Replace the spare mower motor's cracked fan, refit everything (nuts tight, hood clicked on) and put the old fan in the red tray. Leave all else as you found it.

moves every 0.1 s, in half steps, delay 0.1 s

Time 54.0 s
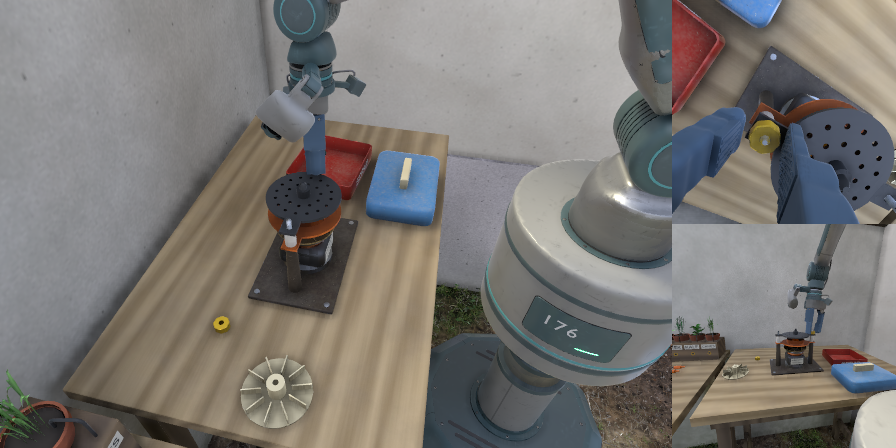C544 R489616404500600491494491401034e564495390

R489496507500610500500
R492498509500610500500
R494498513503610500500
R496498515503610500500
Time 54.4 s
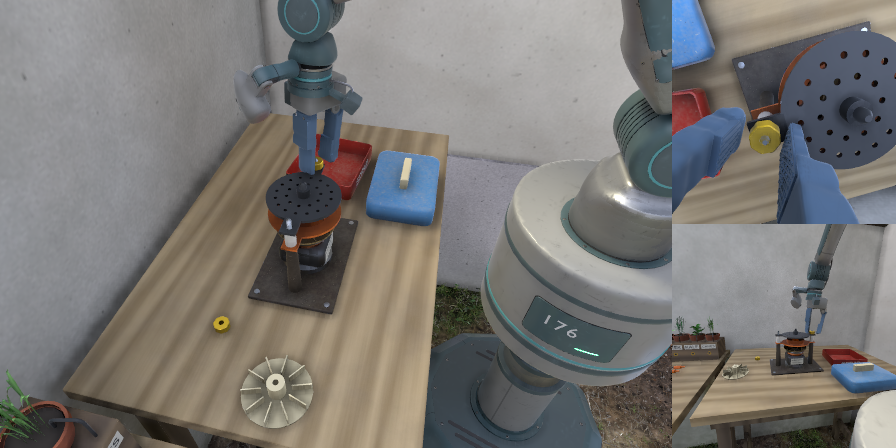C544 R487616405494600494423491437034e565494390

R499498514501610498500
R503498515501610498500
R506498515501610498500
R509498515501610498500
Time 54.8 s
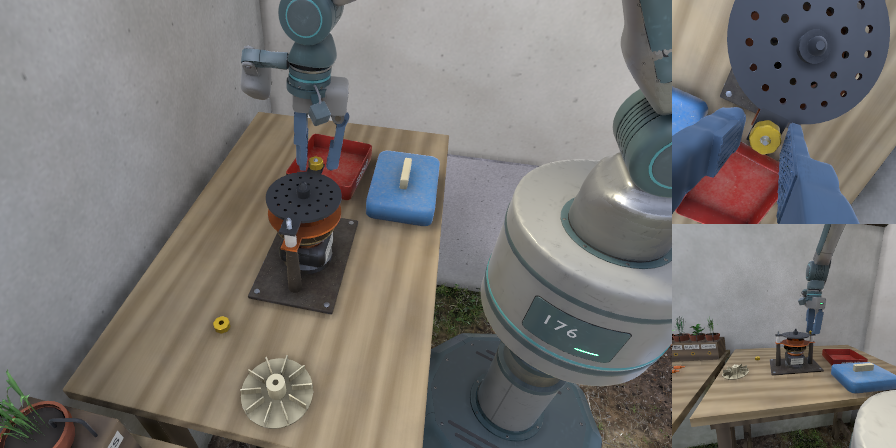C544 R486616408492600501401492515034e565494389

R510498513501610498500
R512498510500610500500
R515496507500606500500
R515496504501584498500
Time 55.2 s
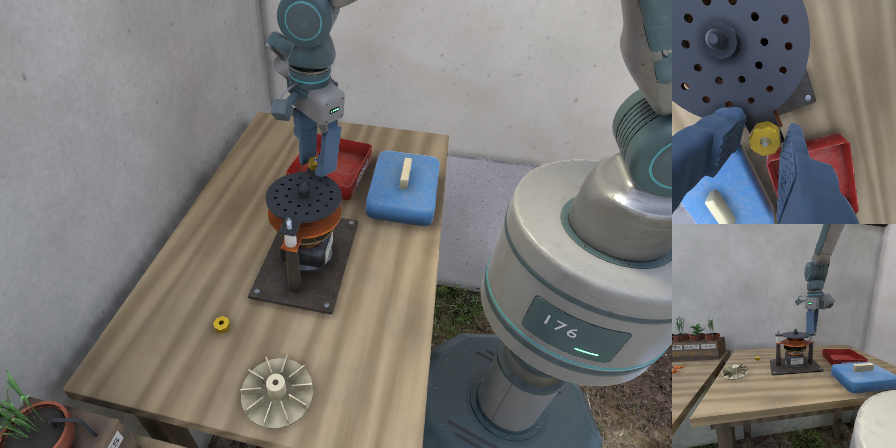C544 R487617411496600506444493583034e565495389

R511498499501558498500
R507498498500530500500
hold
hold
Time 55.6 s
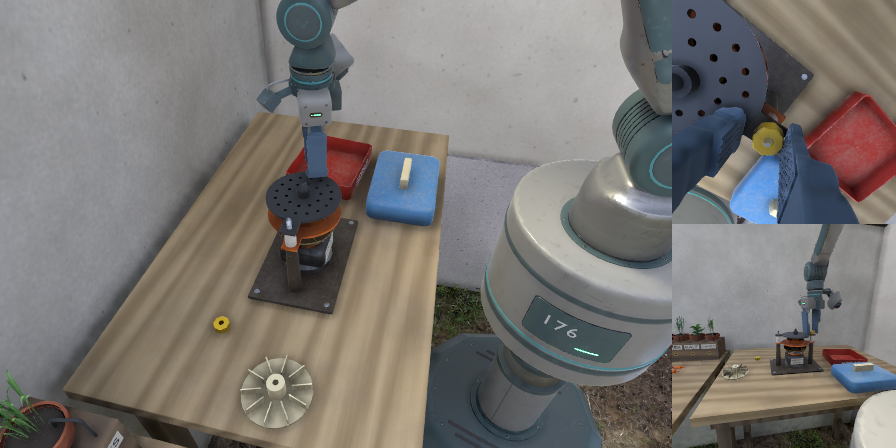C544 R489616411499600507487493599034e564495389

hold
R503498500500500500466
hold
hold
hold
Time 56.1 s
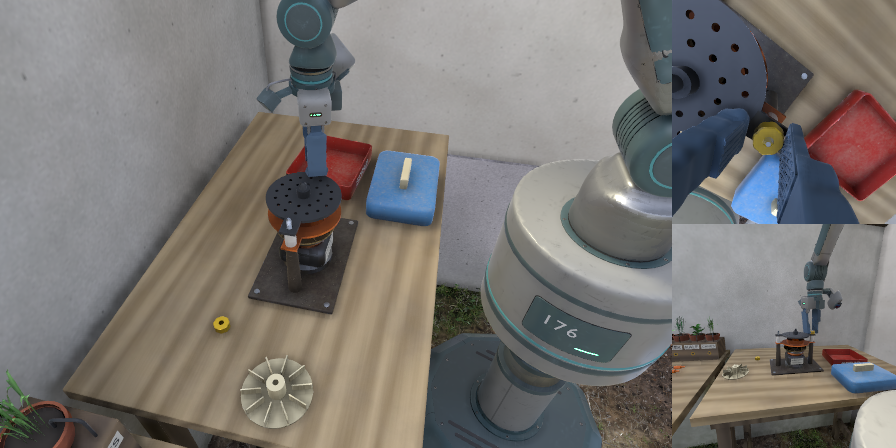C544 R489616411499600507488493599025e564495389

hold
hold
R502498501498484499500
R498498499497456500500
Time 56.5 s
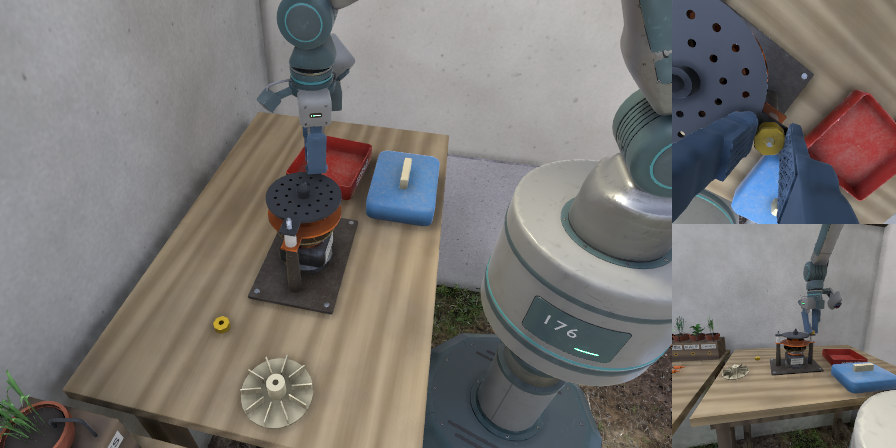C544 R489616411499600508488492599024e564495389

R495498496497428500500
R494498495497404500500
R493498492497390500500
R495498491497386500500
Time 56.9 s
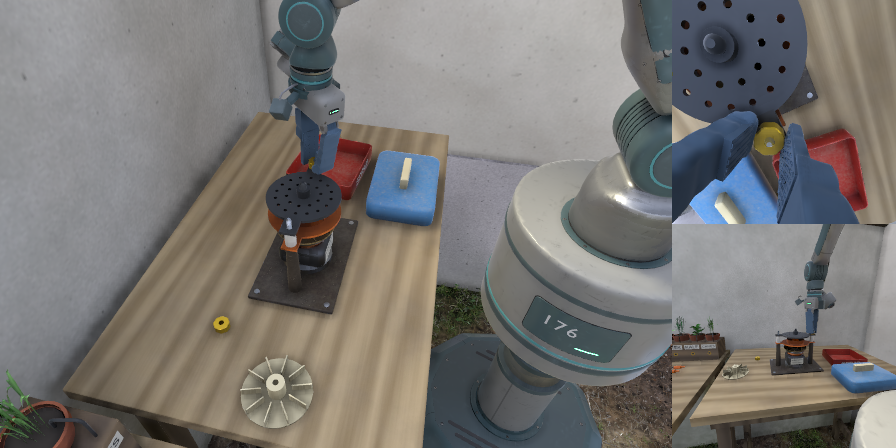C544 R488616410496600506441493581024e565494389

R496498489500386500500
R499498489500386500500
R502498488498384499500
R504498488497384500500
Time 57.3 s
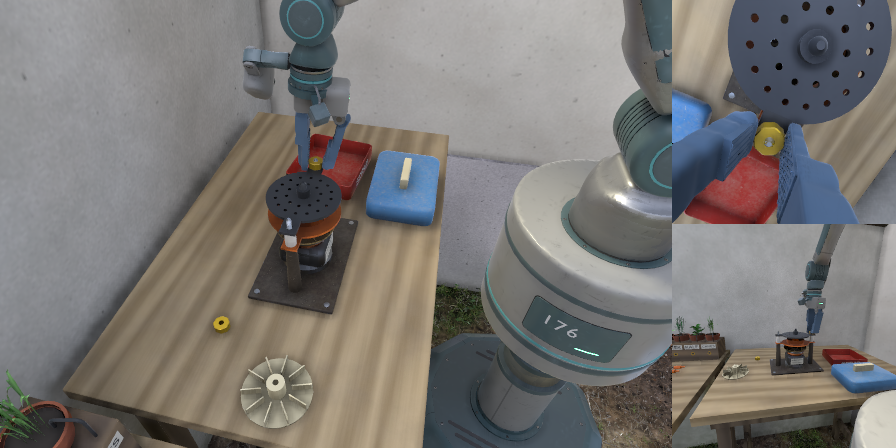C544 R486616407493600500400493497024e565494389

R507498488497386500500
R509498489499386502500
R510498490499384502500
R513498493499384502500
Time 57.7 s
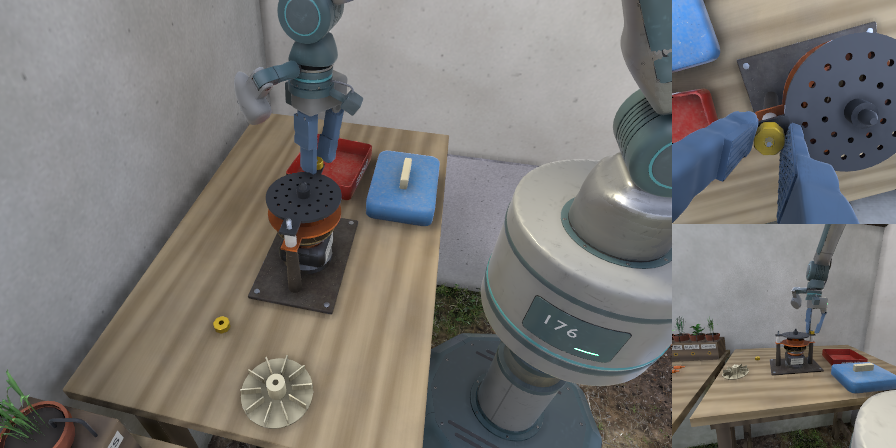C544 R488616405495600496430494429024e565495390

R514498496497386500500
R514498499497386500500
R513498500497384500500
R513498503497384500500
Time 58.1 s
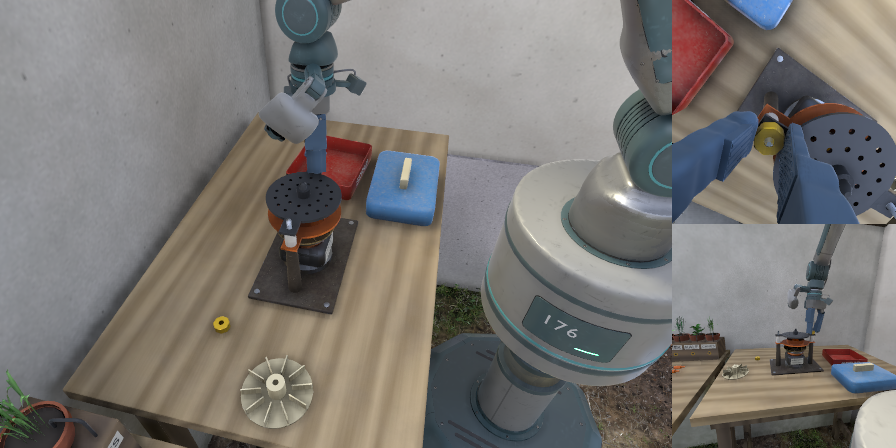C544 R490616405501600494519494402024e564495390

R512498504497386500500
R511498506498386499500
R508498509498386499500
R507498511498384499500
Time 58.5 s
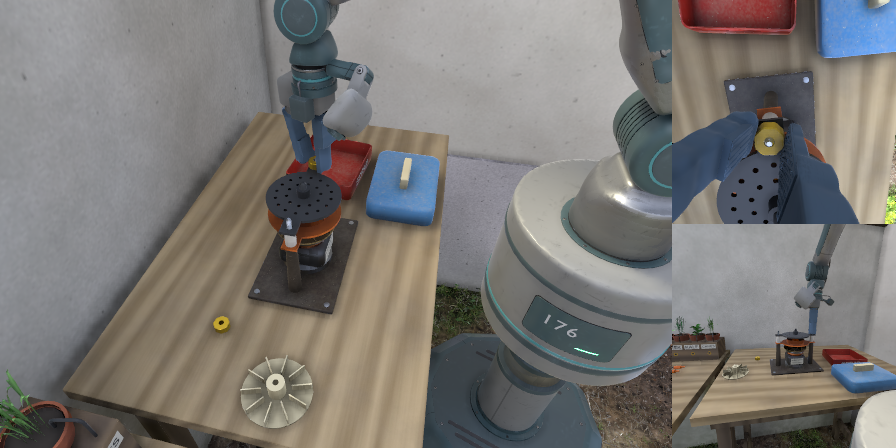C544 R492616406505600496581494442024e564495390

R504498511500384500500
R501498511500386500500
R498498512500386500500
R497498510500384500500
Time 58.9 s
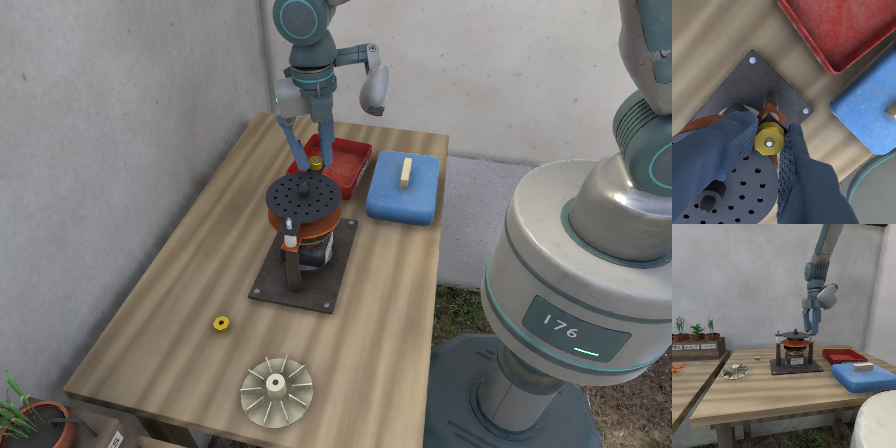C544 R493616409506600502594493535024e564495390

R495498509500394500500
R496498505500414500500
R497498503500442500500
R502498501500474500500
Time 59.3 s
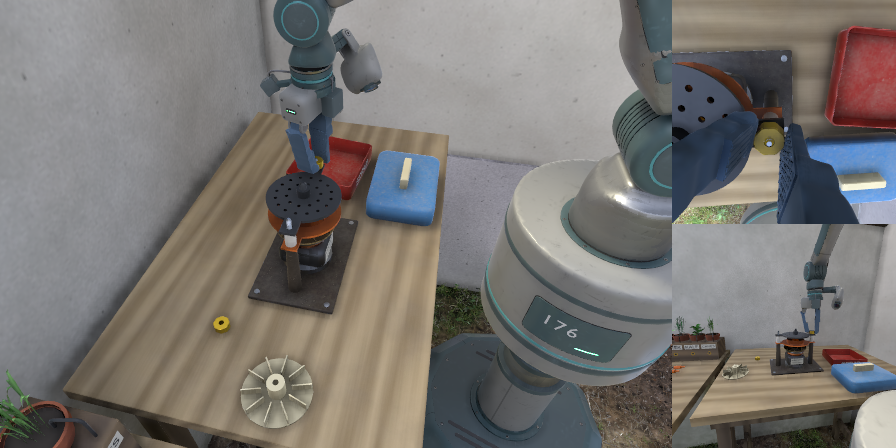C544 R491616410504600506552493585024e564495389

hold
hold
R503498500500500500510
hold
hold
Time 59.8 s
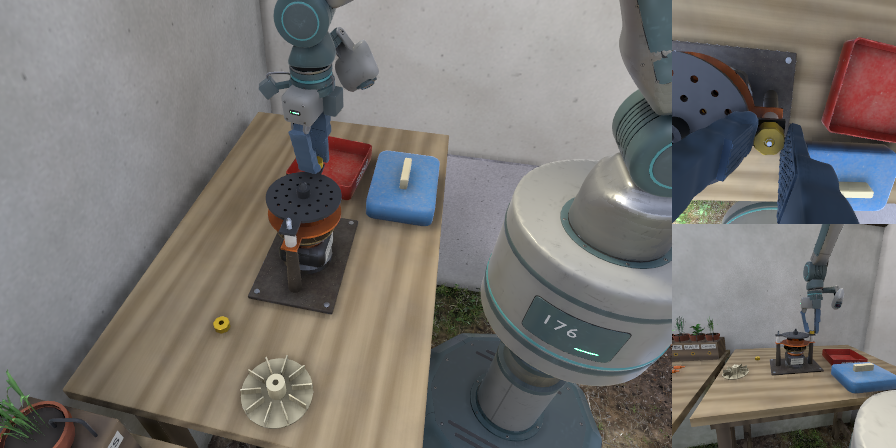C544 R491616410503600506542493591024e564495389

hold
R503498500499504502500
R506498499499524502500
R510498500500548500500
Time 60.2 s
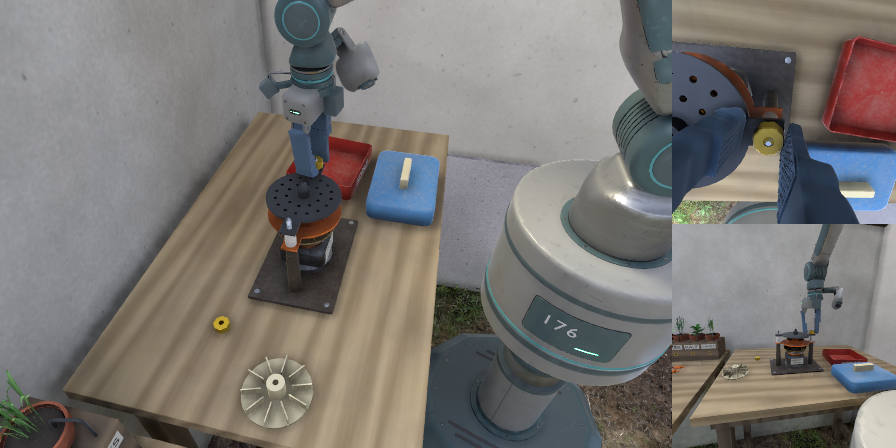C544 R491616411503600506545493589034e564495389

R513498497500578500500
R512496492500604500500
R510496488500616500500
R507498485500618500500
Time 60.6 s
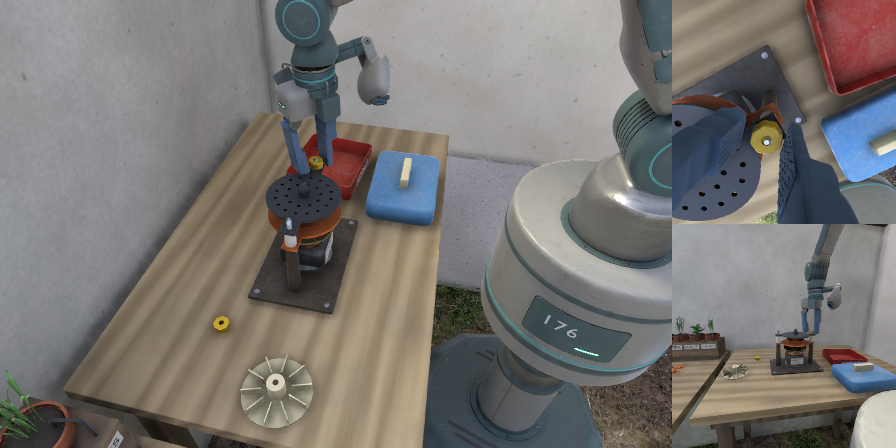C544 R493616409506600503589493544034e564495389

R504498485500618500500
R501498486500618500500
R499496486500618500500
R494498488500618500500
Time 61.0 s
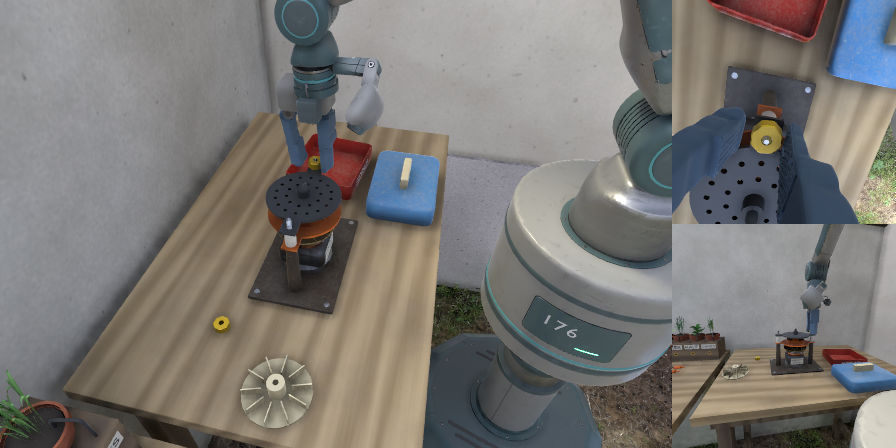C544 R493616406506600498595494468034e564495389

R490498490500618500500
R488498493502618501500
R488496496502616501500
R488496498500616500500
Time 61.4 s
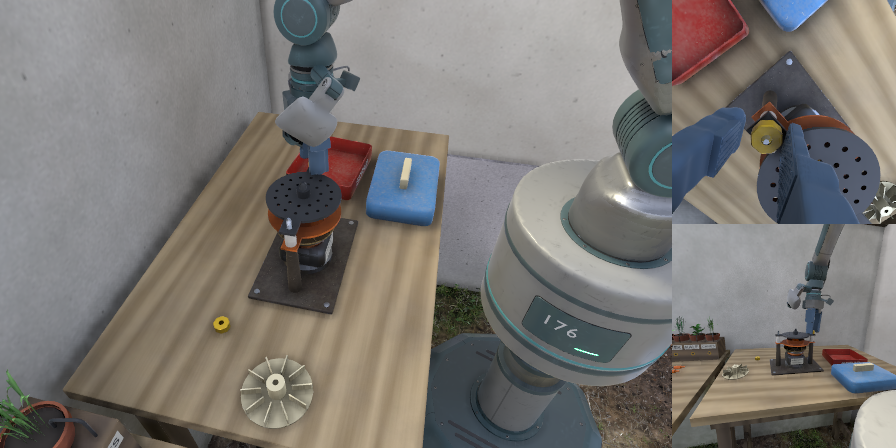C544 R490616404502600495524495403034e564495389

R487498503500618500500
R488500506502618501500
R490498510503618500500
R493496512501618498500
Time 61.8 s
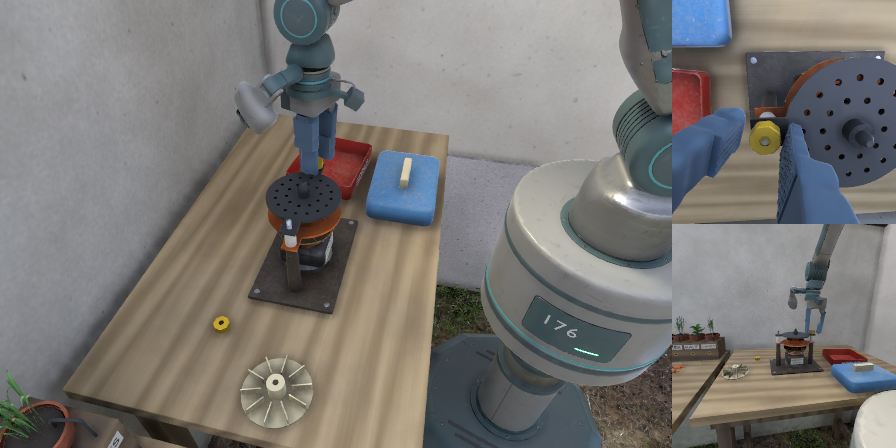C544 R488617404498600495449495414034e564495389

R494498513500618500500
R497498516502618501500
R502496517503616500500
R505496517501616498500
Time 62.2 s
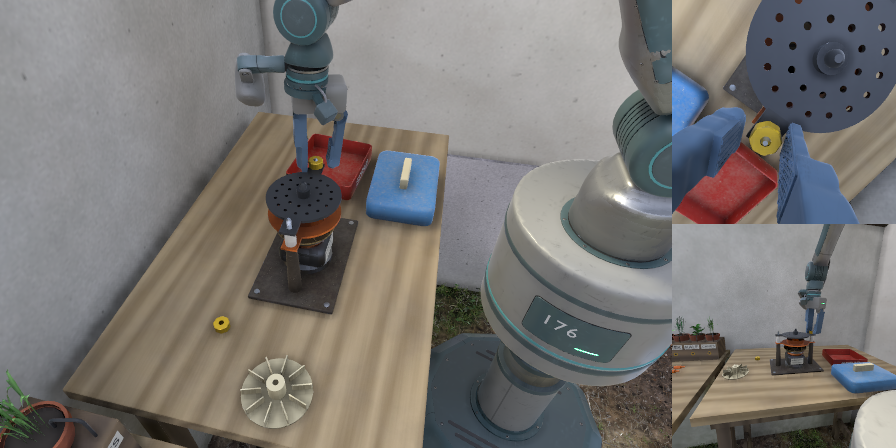C544 R486617407495600500400495497034e564495390

R507498513501618498500
R510498513501618498500
R514498511501618498500
R517498508501614498500
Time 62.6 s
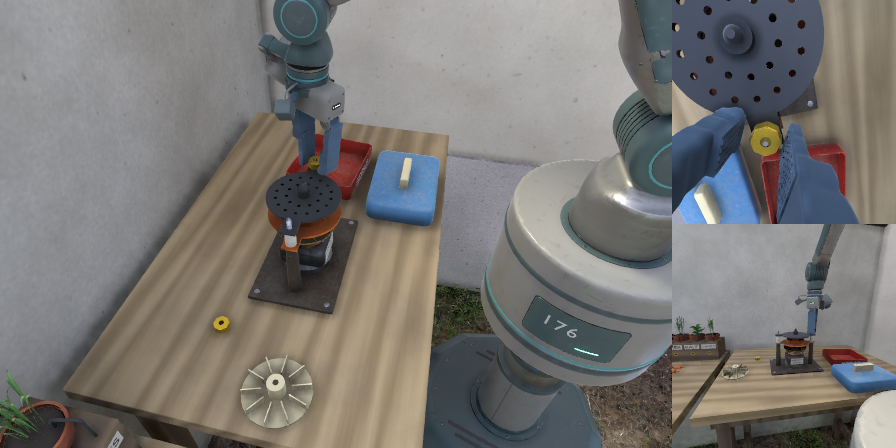C544 R487616410497600503435496575034e564495390

R514498501500592500500
R511498499502562501500
R507496498501532498500
hold
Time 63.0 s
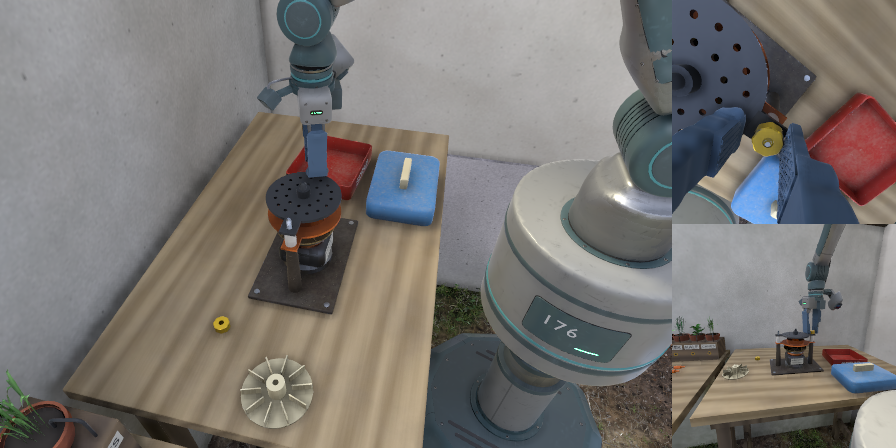C544 R489617411499600505489495599034e564495390

hold
R503498500499498502466
hold
hold
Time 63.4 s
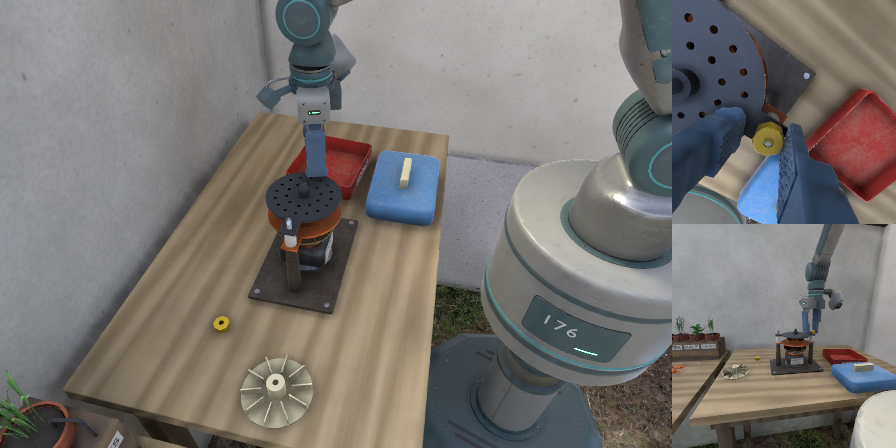C544 R489617411500600504491496599034e564495390

hold
R503498500500500500500
hold
R503498500500496500500
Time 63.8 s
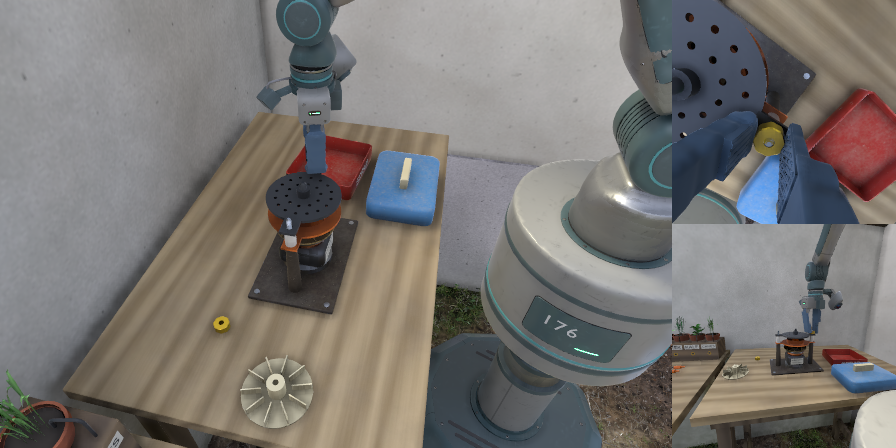C544 R489617411500600505491495599024e564495390

R500498500500470500500
R496498499500442500500
R494498495497414500500
R492498494497396500500
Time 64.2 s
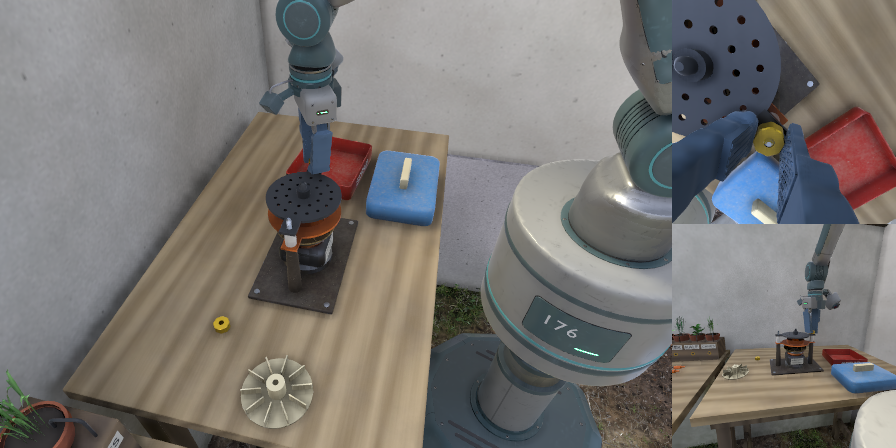C544 R488617410498600505461495592024e564495390

R493498492499388502500
R496498489499386502500
R497498487497386500500
R500498487497384500500
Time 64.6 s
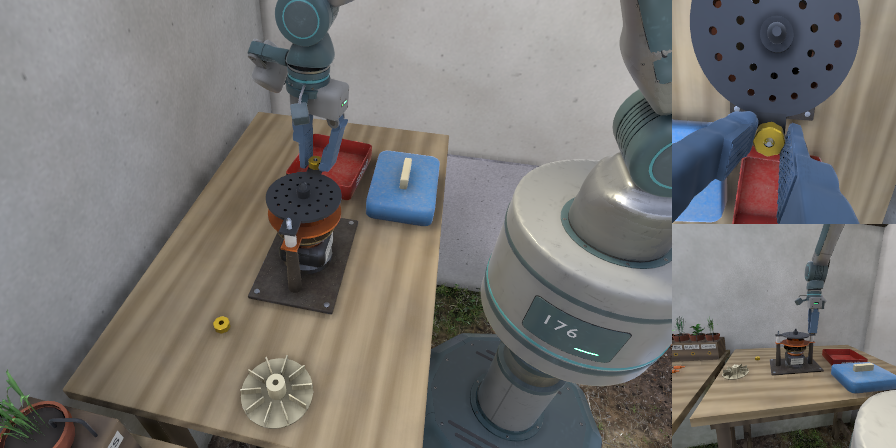C544 R487616408496600502405495532024e564495389

R503498487499384502500
R504498488499386502500
R507498488497386500500
R509498489497386500500
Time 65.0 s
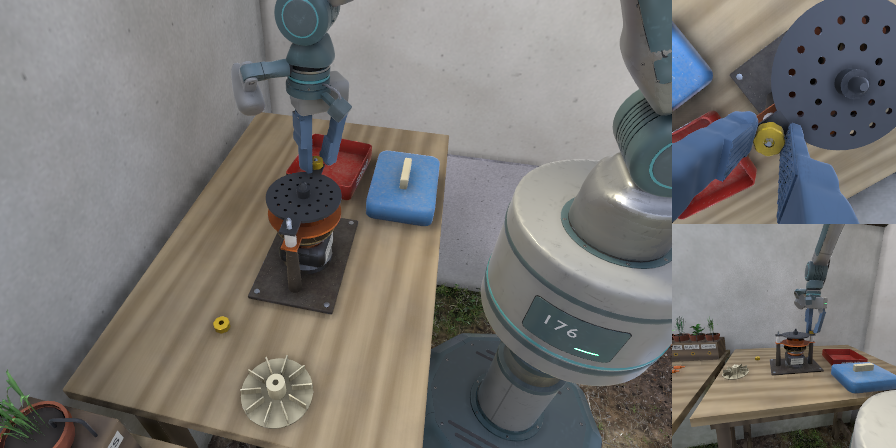C544 R487616406496600499410496458024e564495389

R512498492499386502500
R512498494499384502500
R514498496497384500500
R514498499497386500500
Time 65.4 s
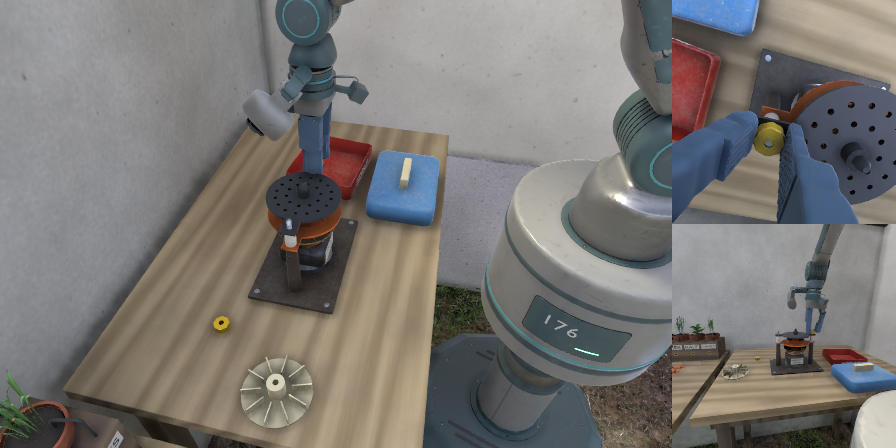C544 R489616405499600496474496404024e564495389

R514498501498386499500
R513498503498386499500
R512498507498386499500
R511498509498384499500
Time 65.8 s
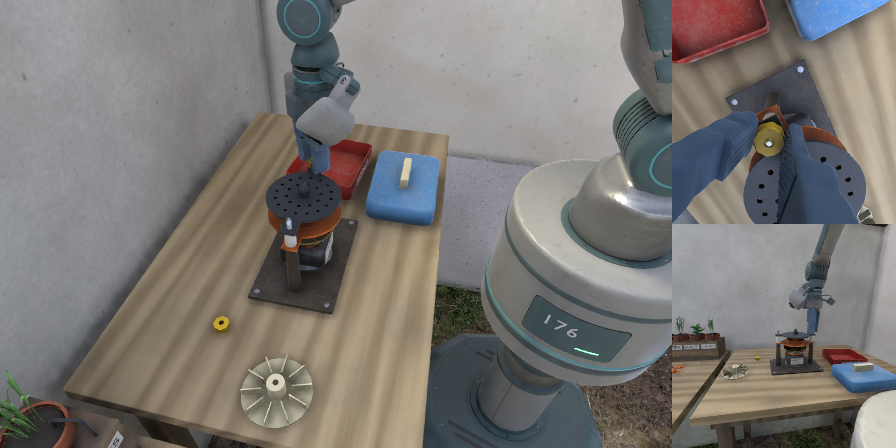C544 R492616405502600497565496424024e565495389

R508498509498384499500
R507498511498386499500
R504498511498386499500
R501498511500384500500
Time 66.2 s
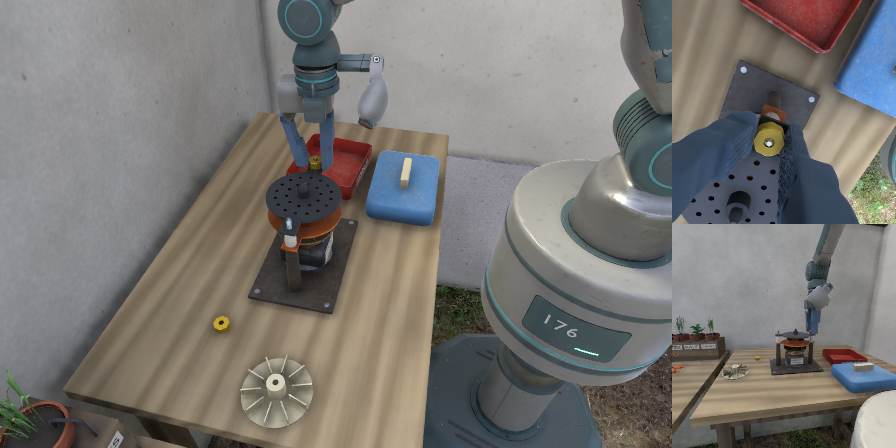C544 R493616408504600500600496500024e565495389

R498498512500384500500
R495498509500388500500
R495498506500404500500
R496498505500426500500
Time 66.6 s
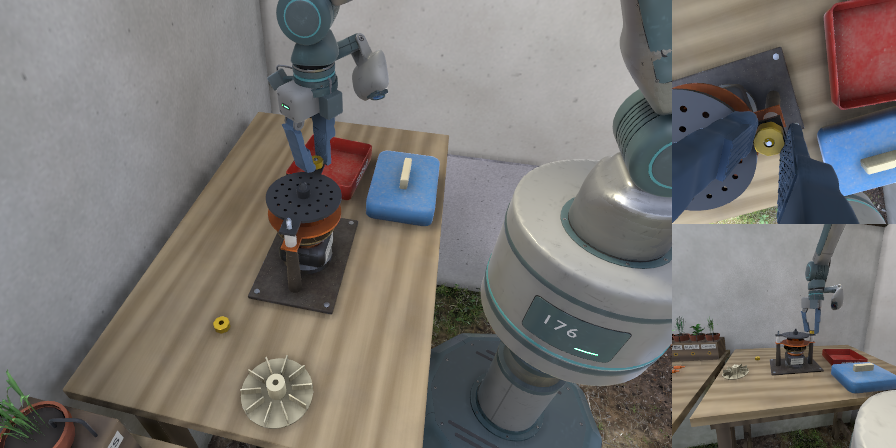C544 R492616410503600503566496575024e564495390

R499498502500460500500
R502498501500486500500
R503498500
hold
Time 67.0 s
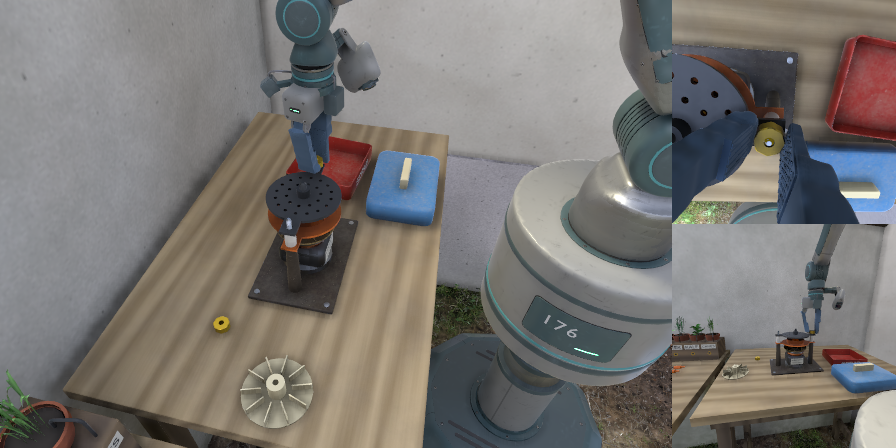C544 R491616410502600504544495590024e564495390

R503498500500502500510
hold
R503498500499500502500
hold
R503498500500504500500
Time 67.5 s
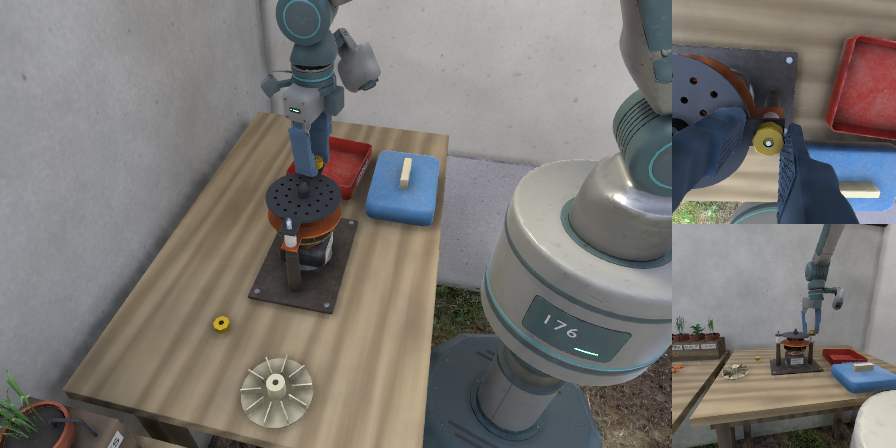C544 R491616411502600504545496589034e564495390

R506498499500520500500
R508498499500542500500
R513498497500570500500
R512496494500592500500
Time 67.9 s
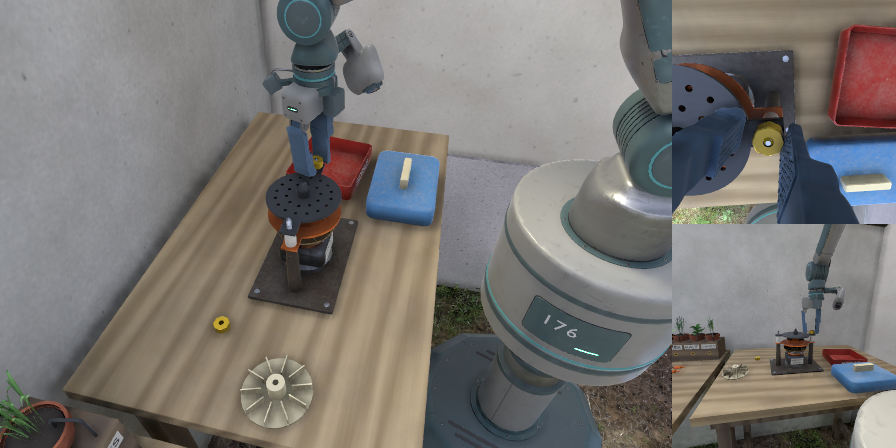C544 R491616410502600504554496584034e565495390

R510496490500602500500
R509498486501604498500
R506498487501604498500
R503498487500604500500
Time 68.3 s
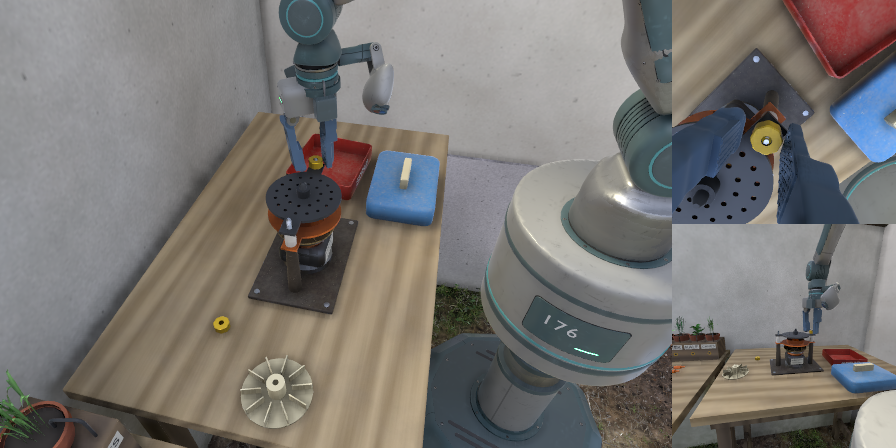C544 R493616408504600501598495521034e565494389

R500498487500604500500
R497498487500604500500
R493498489500604500500
R493498492500604500500
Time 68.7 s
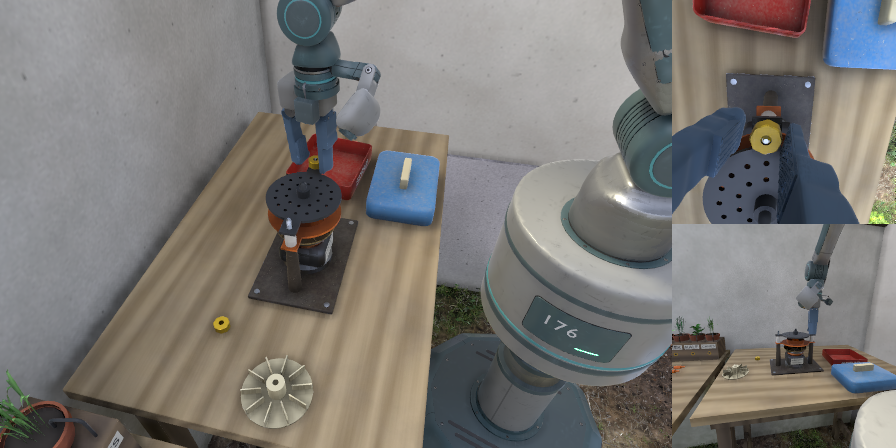C544 R493616405504600498584495446034e565494389

R492498494500604500500
R491496495500600500500
R493496499502580501500
R495498503500554503500
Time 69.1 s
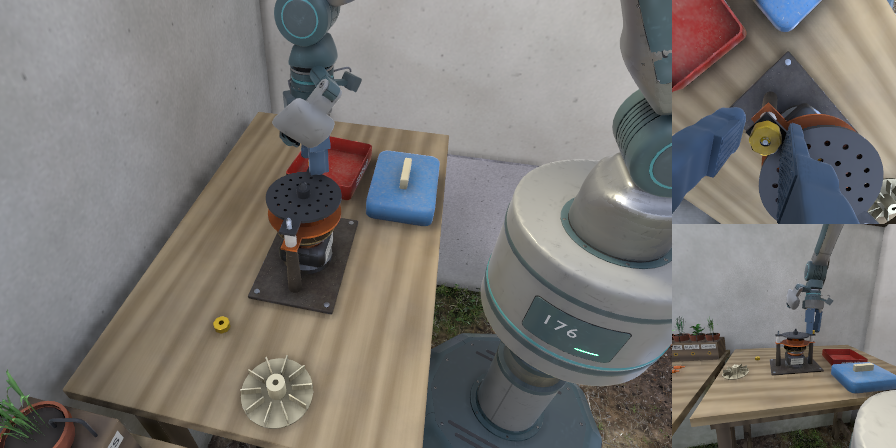C544 R491616404502600496521495402034e564495389

R497498503499528502500
hold
hold
hold
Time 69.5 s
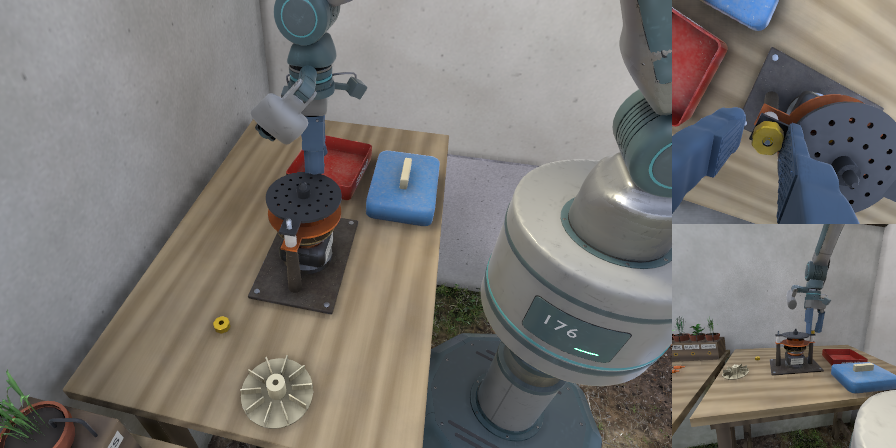C544 R489616404500600495495495400034e564495389

R504496501502500501466
hold
hold
hold
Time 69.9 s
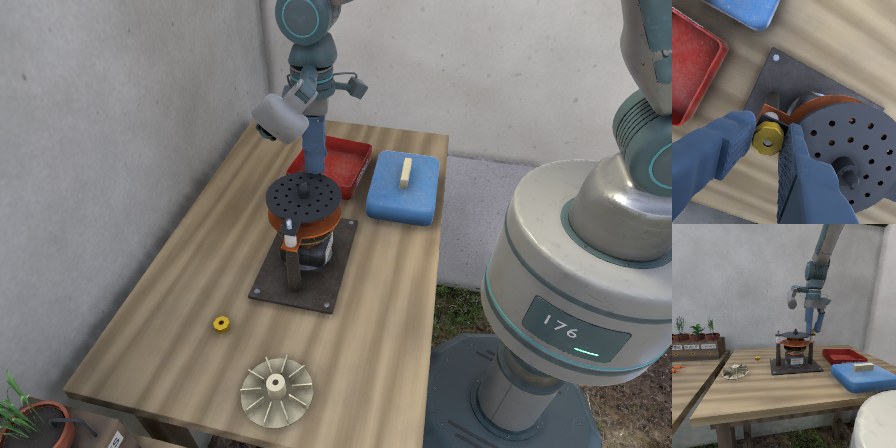C544 R490616404500600496495496400024e565495389

hold
hold
R504498498500484500500
R507498498500456500500
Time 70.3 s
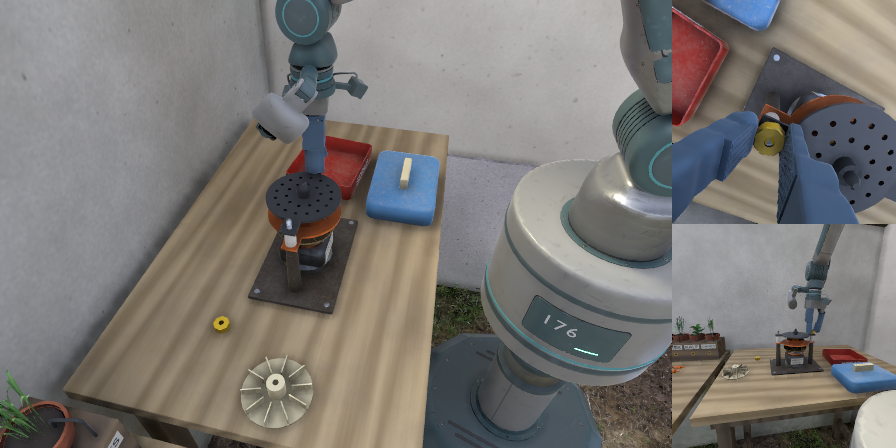C544 R490616404500600496495496400024e565495389

R510496500500426500500
R513496503500402500500
R513496506500388500500
R512496507500382500500
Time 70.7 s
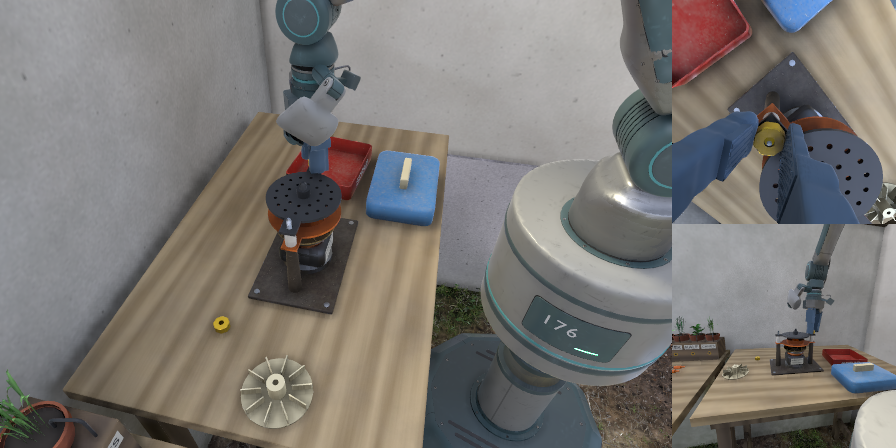C544 R491616405502600496544496410024e565495389

R511494509499382502500
R507494511499384502500
R506494512500384500500
R503494513500384500500
